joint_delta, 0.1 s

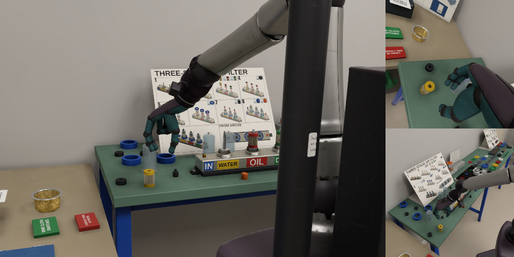R joints 2 9 12 108 27 33 -47, 501 141 101, -1 0 -100, 79 61 -1, 39, tips 15 20 124, 24 74 125, 6 74 126, -10 40 66, -21 39 59. Torso joints 585. Base. Camera -508 519 409, 88 -41 -23, -41 -91 2

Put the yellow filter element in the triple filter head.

R480541532510518451461501t500500500i500500500m500500500r500500499l500500500 B500500500
